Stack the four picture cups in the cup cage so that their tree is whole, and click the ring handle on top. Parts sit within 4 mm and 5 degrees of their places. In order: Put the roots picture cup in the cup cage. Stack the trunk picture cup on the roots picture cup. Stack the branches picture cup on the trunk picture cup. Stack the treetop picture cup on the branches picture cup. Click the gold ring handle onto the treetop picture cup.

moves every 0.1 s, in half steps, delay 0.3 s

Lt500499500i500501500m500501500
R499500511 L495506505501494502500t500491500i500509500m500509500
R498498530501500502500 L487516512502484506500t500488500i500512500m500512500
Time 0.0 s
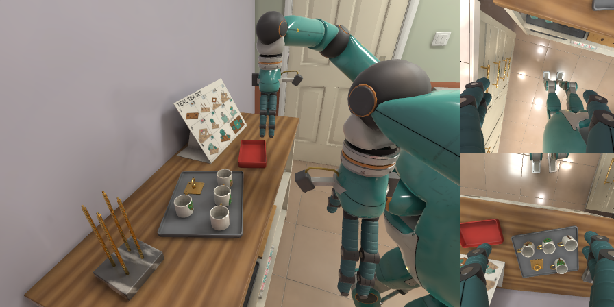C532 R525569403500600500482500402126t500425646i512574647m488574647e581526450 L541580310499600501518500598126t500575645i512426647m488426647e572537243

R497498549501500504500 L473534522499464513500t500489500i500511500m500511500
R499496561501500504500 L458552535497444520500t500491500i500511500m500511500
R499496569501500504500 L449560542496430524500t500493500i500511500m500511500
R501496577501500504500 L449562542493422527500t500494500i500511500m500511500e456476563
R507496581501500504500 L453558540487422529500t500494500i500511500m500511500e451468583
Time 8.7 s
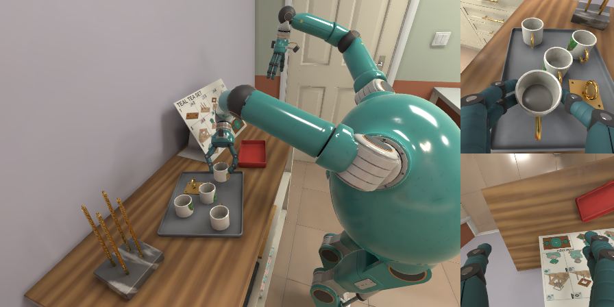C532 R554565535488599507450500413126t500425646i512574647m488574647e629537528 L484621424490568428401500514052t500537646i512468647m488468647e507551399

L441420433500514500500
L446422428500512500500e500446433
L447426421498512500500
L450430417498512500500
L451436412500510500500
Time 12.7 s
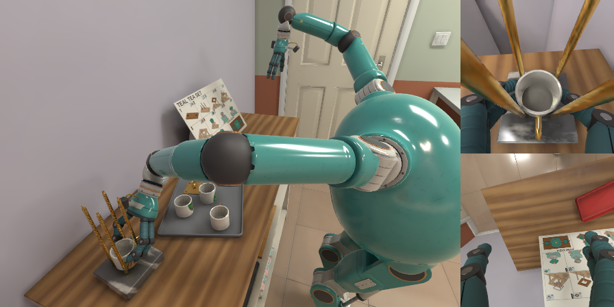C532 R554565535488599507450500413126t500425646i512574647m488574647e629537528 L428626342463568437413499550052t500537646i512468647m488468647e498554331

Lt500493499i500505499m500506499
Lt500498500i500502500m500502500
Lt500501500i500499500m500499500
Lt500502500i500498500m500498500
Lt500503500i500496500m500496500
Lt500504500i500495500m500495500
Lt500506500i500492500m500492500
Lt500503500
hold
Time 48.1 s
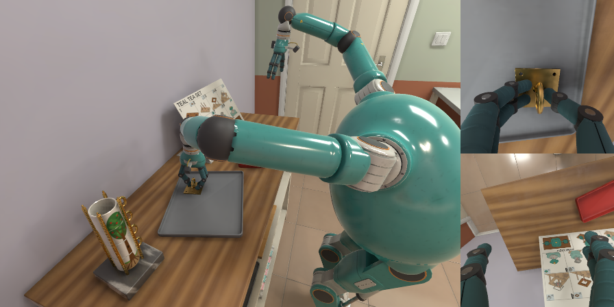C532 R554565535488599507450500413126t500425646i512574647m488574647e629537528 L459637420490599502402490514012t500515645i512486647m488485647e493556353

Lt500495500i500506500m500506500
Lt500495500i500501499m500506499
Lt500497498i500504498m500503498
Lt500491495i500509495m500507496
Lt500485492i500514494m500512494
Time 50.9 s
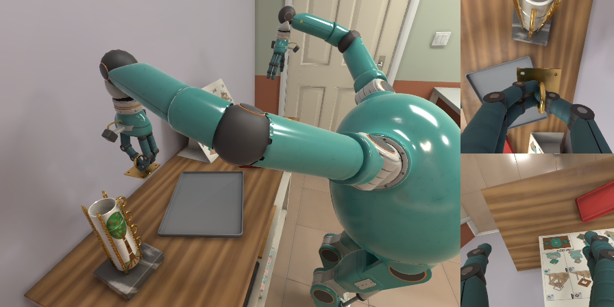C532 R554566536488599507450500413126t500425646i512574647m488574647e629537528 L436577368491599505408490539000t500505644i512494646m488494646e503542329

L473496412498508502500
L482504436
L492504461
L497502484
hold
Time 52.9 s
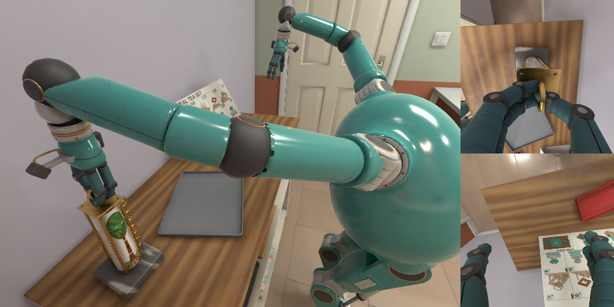C532 R554565535488599507450500413126t500425646i512574647m488574647e629537528 L428578340490599505412489547000t500505644i512494646m488494646e503545325

L500524498
L500526498
L500526498
hold
hold
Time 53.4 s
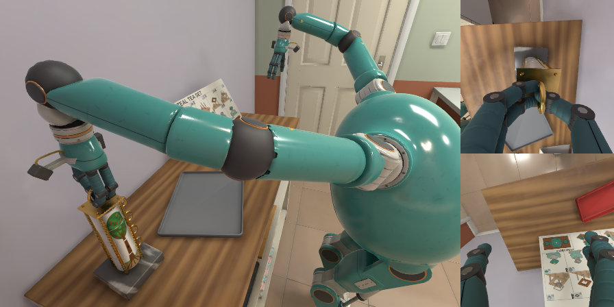C532 R554566536488599507450500413126t500425646i512574647m488574647e629537528 L428579340488599506413487547000t500505643i512494646m488494646e504546324

L498518498
L498512498
L498506498
L500500500
L500496500
L498494500
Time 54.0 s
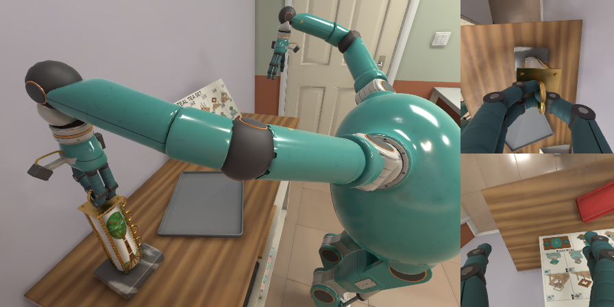C532 R554566536488599507450500413126t500425646i512574647m488574647e629537528 L428579340489599506413488547000t500505643i512494646m488495646e503546325

hold
hold
hold
L500500500i500513494m500511495
hold
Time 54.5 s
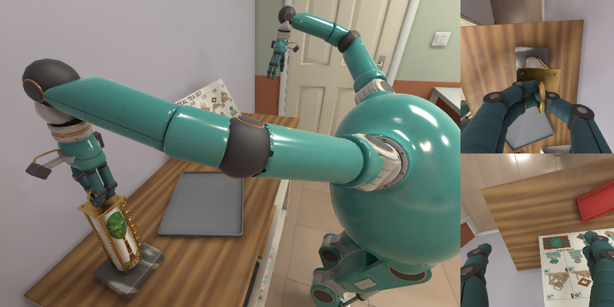C532 R554565535488599507450500413126t500425646i512574647m488574647e629537528 L428579340490599505413489547000t500505644i512494647m488494646e503546325

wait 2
Lt500489495i500511495m500510496
Lt500495498i500505498m500504498
Lt500501500i500499500m500499500
Lt500502500i500498500m500498500
Lt500504500i500497500m500497500
Lt500505500i500496500m500496500
Lt500512501i500489500m500489500
Lt500514501i500486500m500486500
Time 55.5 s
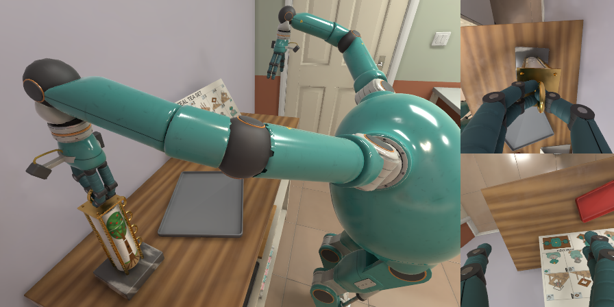C532 R554565535488599507450500413126t500425646i512574647m488574647e629537528 L428578340490599505412489547000t500506644i512492647m488493646e503545325

Lt500512501
Lt500507501
hold
Lt500502501
Lt500501500
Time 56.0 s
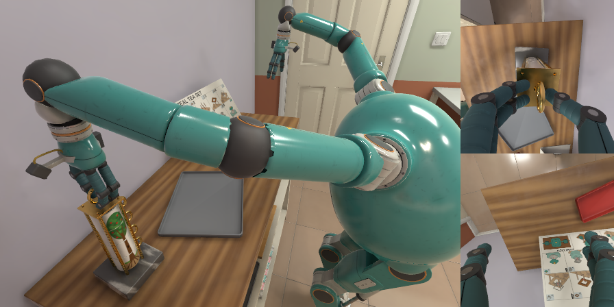C532 R554565535488599507450500413126t500425646i512574647m488574647e629537528 L428578340490599505413488547025t500521645i512479647m488479646e503545325

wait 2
L500482500t500507500i500494500m500493501
L500464500t500515500i500485500m500485500
L504446501
L509438502t500510500m500490500
L529448504
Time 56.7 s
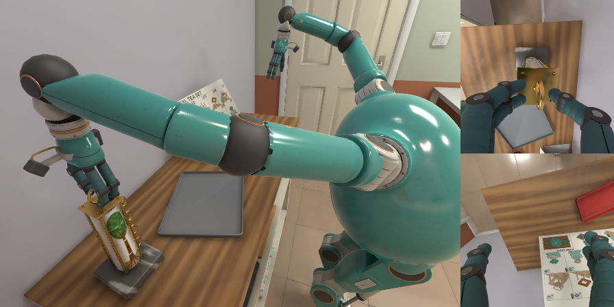C532 R554565535488599507450500413126t500425646i512574647m488574647e629537528 L428575340490599505412488547040t500529646i512472647m488472647e503544328

L550466506
L566478504
L577488506
L567494506
L546498505
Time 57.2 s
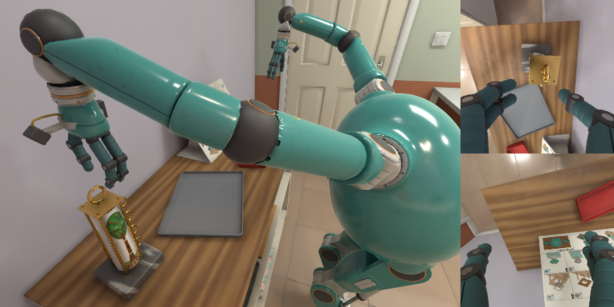C532 R554565535488599507450500413126t500425646i512574647m488574647e629537528 L438563341489599505413488547059t500539646i512463647m488463647e508540321

L523500503
hold
hold
hold
hold
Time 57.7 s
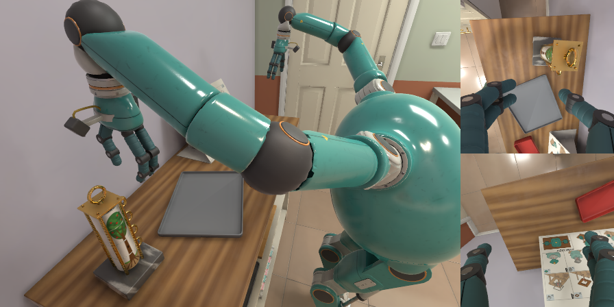C532 R554565535488599507450500413126t500425646i512574647m488574647e629537528 L449562342489599505413488547059t500539646i512462647m488462647e513542312

hold
hold
hold
hold
hold
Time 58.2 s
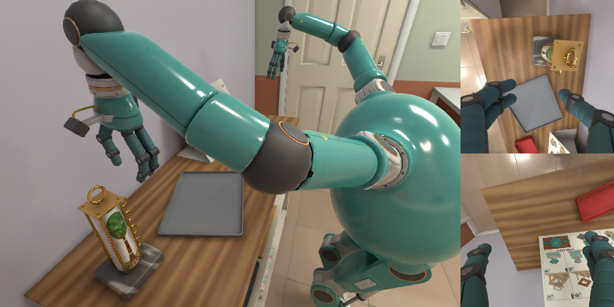C532 R554565535488599507450500413126t500425646i512574647m488574647e629537528 L449562342490599505413489547059t500539646i512462647m488462647e513542312

hold
hold
hold
hold
hold
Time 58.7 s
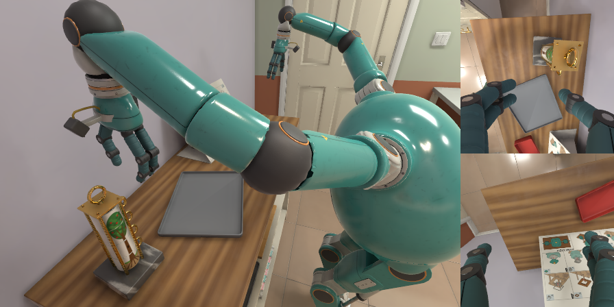C532 R554565535488599507450500413126t500425646i512574647m488574647e629537528 L449562342490599505413489547059t500539646i512462647m488462647e513542312

done
